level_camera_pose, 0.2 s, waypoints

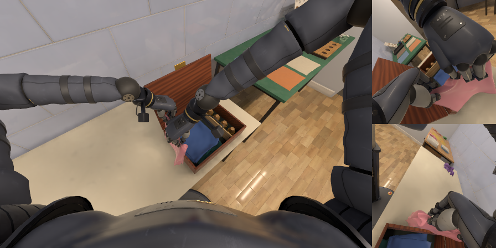R -27 472 216, 1 100 0, -92 1 -38, 0, tips 14 36 126, 22 51 126, 4 51 126, -13 50 123, -28 49 110. L -74 472 327, 0 100 0, -92 0 -38, 0, tips 16 -37 125, 24 -51 126, 3 -51 126, -12 -48 122, -27 -49 109. Base. Head 0 57. Camera 708, 0 84 54, 100 0 0
R493618304501600500408501462000t500500500i500500500m500500500r500500500l500500500 L481618332500600500408500462000t500500500i500500500m500500500r500500500l500500500 B500500500 E500500

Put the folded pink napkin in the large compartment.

R496619304501600500411501453000t504534485i497483492m502490495r501498499 L482619330500600500411500454000t503468485i495517492m502508496r499500499 B501500500 E503501
